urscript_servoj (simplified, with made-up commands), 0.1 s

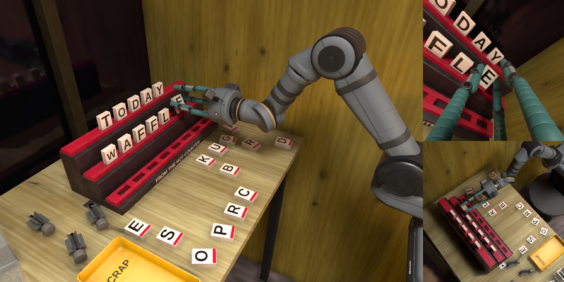R joints 6 0 35 117 16 -67 110, 841 -69 156, 99 -6 -8, 8 0 100, 43. Torso joints 576. Base. Camera 323 637 571, 41 -72 -55, -87 -50 0
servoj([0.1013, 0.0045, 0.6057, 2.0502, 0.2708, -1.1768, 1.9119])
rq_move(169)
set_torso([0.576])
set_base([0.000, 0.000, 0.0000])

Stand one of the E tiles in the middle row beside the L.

servoj([0.1199, 0.0065, 0.7812, 1.9731, 0.3170, -1.4852, 2.0445])
rq_move(173)
